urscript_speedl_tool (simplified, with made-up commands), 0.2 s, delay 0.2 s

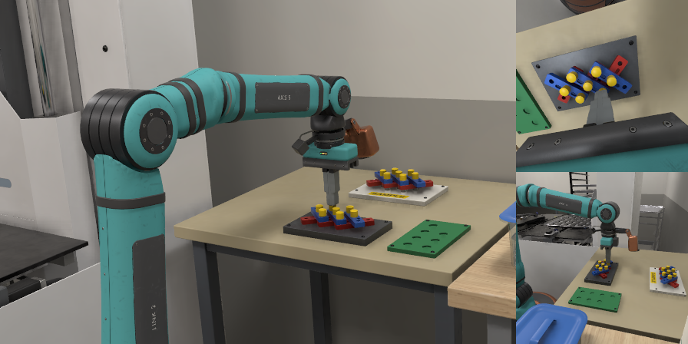R 121 486 1596, 0 100 0, -81 0 59, 0. Camera 549, -2 25 97, 100 8 0

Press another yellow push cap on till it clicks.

speedl(in_tool([0.058, 0.052, -0.008, 0.00, 0.00, 0.00]), a=5)
rq_move(255)
